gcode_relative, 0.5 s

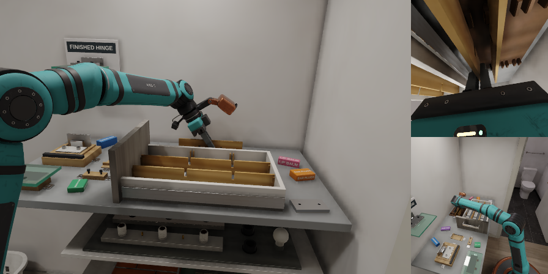R 773 -389 54, 3 -55 -84, 100 5 0, 5. Base. Camera -139 -471 398, 94 11 -32, 13 -99 3

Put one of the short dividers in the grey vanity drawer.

G91 G1 X-37.5 Y-19.0 Z74.5 A-0.3 B-0.3 C19.4 S0.5
